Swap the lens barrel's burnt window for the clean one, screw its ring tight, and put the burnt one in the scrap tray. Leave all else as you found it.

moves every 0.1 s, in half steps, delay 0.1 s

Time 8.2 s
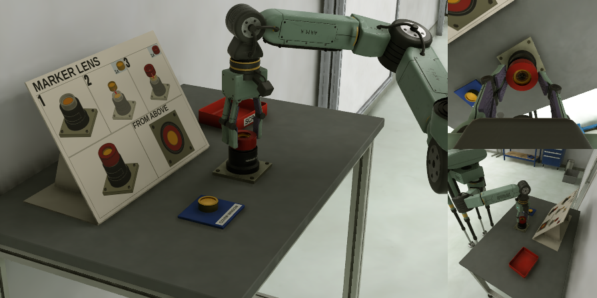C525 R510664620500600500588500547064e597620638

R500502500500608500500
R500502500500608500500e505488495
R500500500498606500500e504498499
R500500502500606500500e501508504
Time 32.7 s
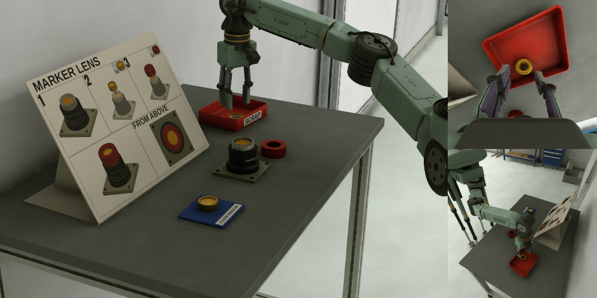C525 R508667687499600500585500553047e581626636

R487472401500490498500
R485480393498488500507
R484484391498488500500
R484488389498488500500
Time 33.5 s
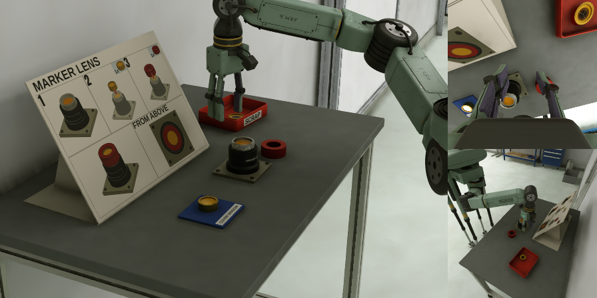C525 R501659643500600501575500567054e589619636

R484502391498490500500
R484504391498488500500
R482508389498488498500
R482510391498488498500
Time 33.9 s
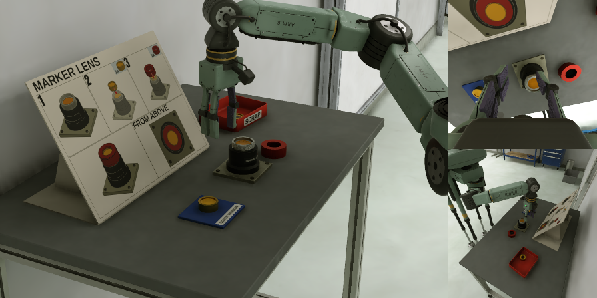C525 R498659619500600501568500573054e585617634

R484512391498488500500
R485516393498488500500
R485522395500488500500
R486528407500490500500
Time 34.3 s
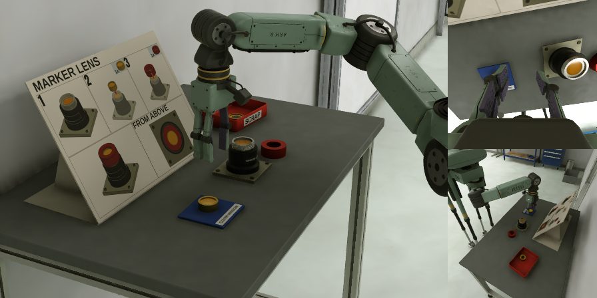C525 R494662595500600500562500579054e575616631

R489534421498492500500
R492534444498492500500
R496532470
R497520488498498500500
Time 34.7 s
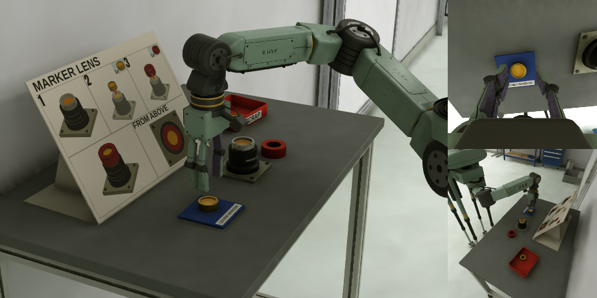C525 R491668579500600501557499582054e566618627

R499510496
hold
hold
hold
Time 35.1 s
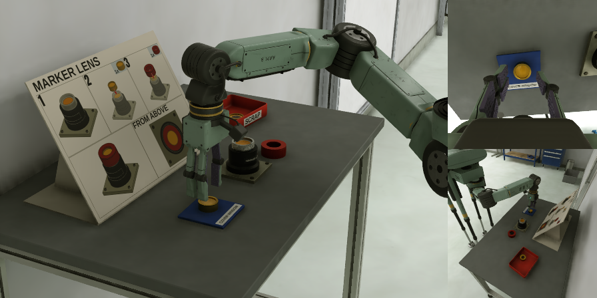C525 R491671576500600500555500583054e565619627

R502514500
R503528497
R503530497
R502524500500500500460
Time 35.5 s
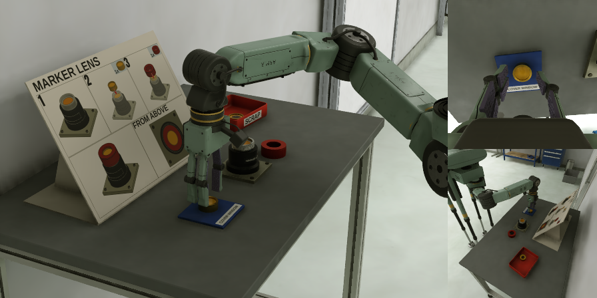C525 R491675576500600500555500583054e565621627

R500516500500500500460
R500508500500500500460
R500504500500500500460
R500500500500500500461
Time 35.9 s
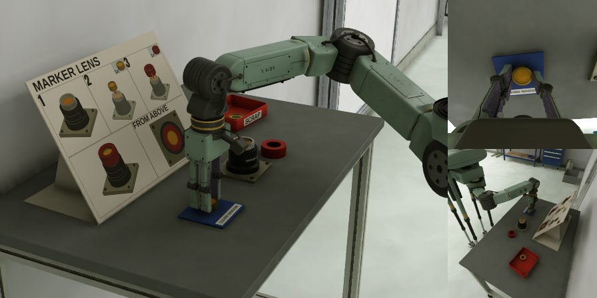C525 R491678576500600500555500583039e565622628

hold
hold
R501482504
R505464511e512476497
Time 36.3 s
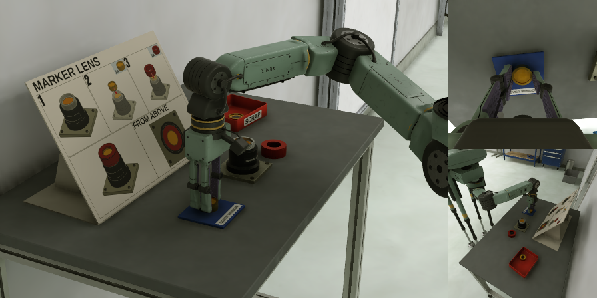C525 R491678576500600500555500583038e565622628

R513446532
R523438557
R532442579
R536454588
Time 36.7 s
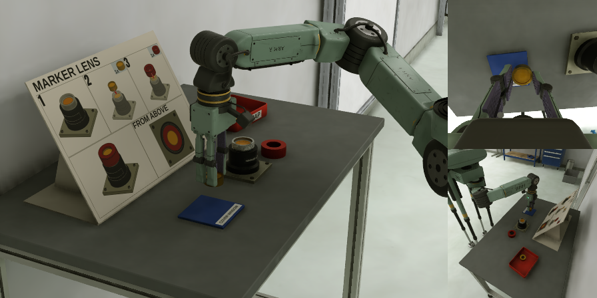C525 R495666585499600500555500583038e571617629

R537464594
R539472596
R539480594
R536486588
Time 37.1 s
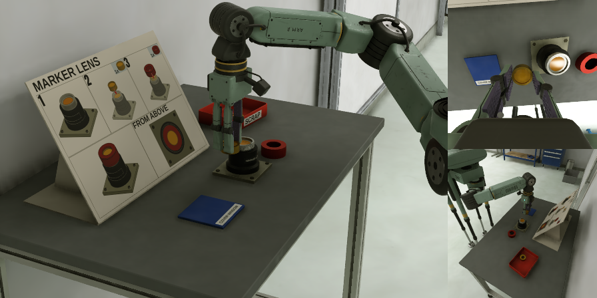C525 R504658605500600499555501583038e585617634

R531496577
R523506560
R514514534
R504520509
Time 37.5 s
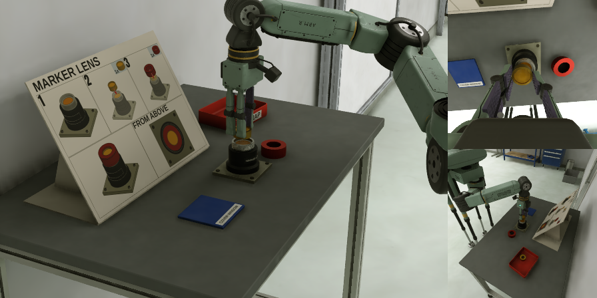C525 R510658620500600500555500583038e595619637

R500514502
R500506500
hold
hold
R500502500
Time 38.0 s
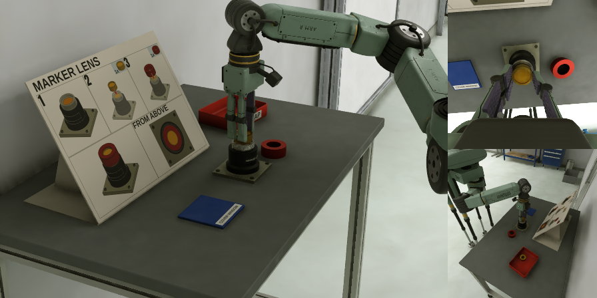C525 R510661621500600500555500583038e596621638

R500504500
R500506500
R500508500
R500510500
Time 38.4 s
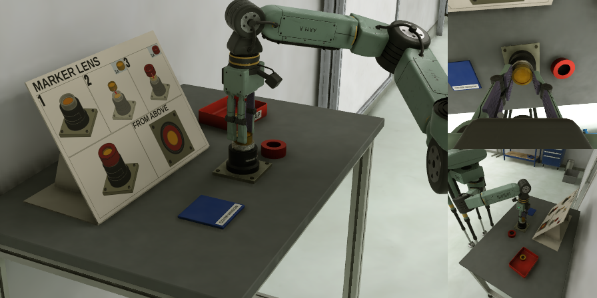C525 R510662621500600500555500583038e596621638

R500510500
hold
hold
R500502500500500500514
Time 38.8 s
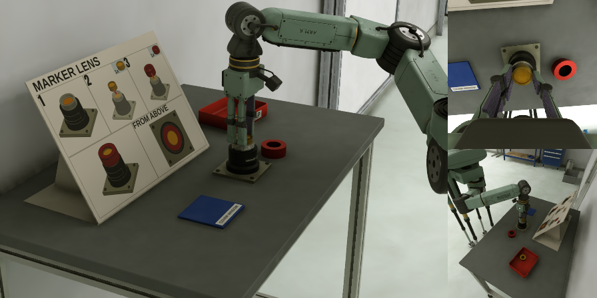C525 R510663621500600500555500583038e597622638

R500502500500500500510
hold
hold
R500498500
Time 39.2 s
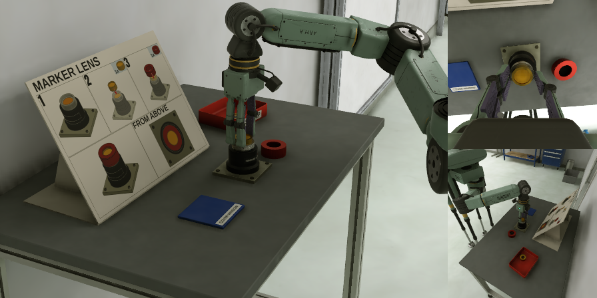C525 R510663621500600500555500583048e597622638

R500486500
R503472503
R516464519
R533464540
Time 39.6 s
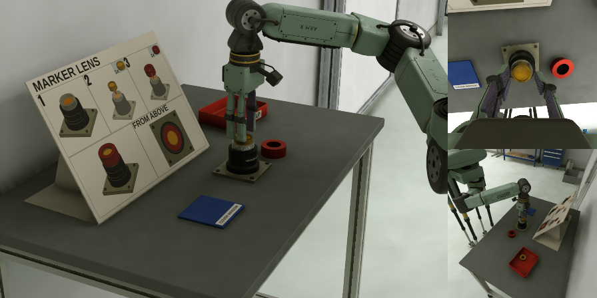C525 R511659621500600500555500583048e597621638

R548480559
R558500571500500500526e562506505
R556526570
R550544561
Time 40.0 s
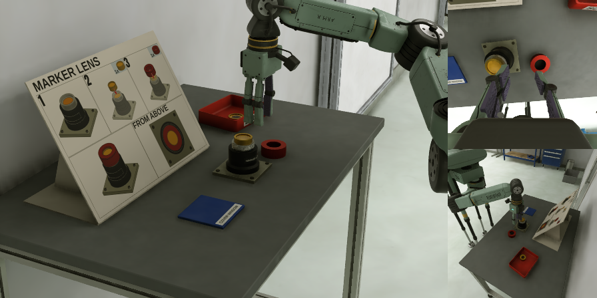C525 R522657635499600500555500583052e607620639

R536556541
R522558526
R508546510
R503532503
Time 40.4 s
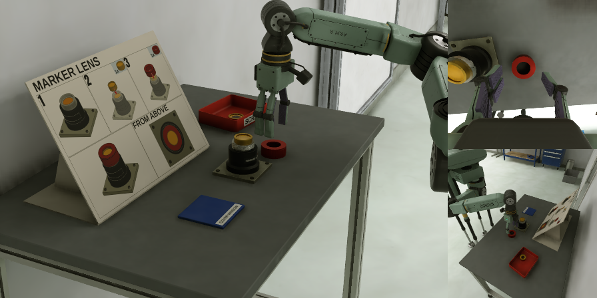C525 R529668643500600500555500583074e616628640

R500516500
hold
hold
R500510500
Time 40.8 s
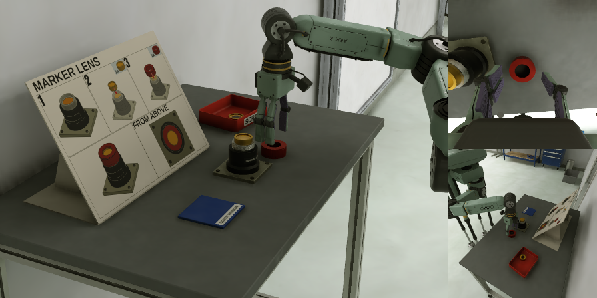C525 R529671643500600500555500583074e617630641

R498522500
R498530502
R500532500
R500526500
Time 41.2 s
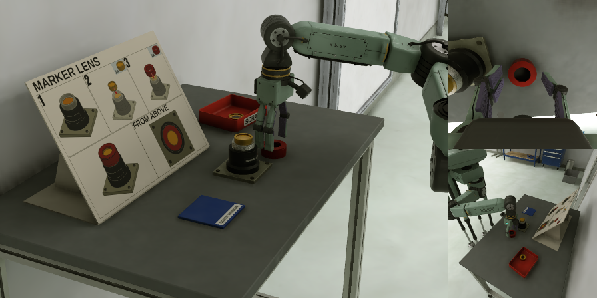C525 R529676643500600500555500583074e617632641

R500518500500500500460
R500512500500500500460
R500506500500500500460
R500502500500500500460
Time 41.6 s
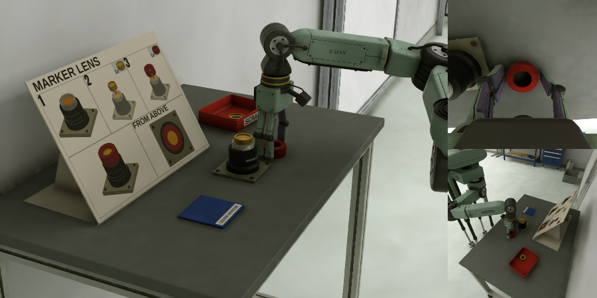C525 R529680643500600500555500583069e618634641

R500502500500500500460
R500500500500500500490
R500500500500500500490
R500500500500500500490
